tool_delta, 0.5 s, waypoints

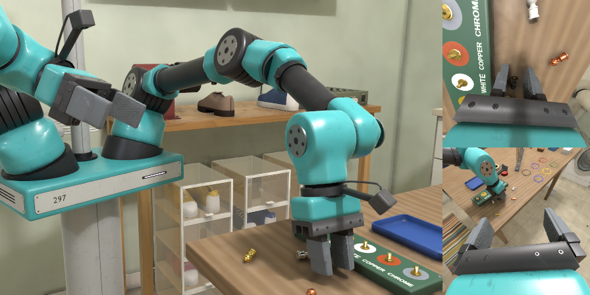R -145 87 607, 87 38 -30, -26 -16 -95, 94. L 168 311 599, 11 96 -24, -90 0 -43, 30. Camera 335, 0 22 98, 100 0 0

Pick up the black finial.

R500500500 L500498504501500499489
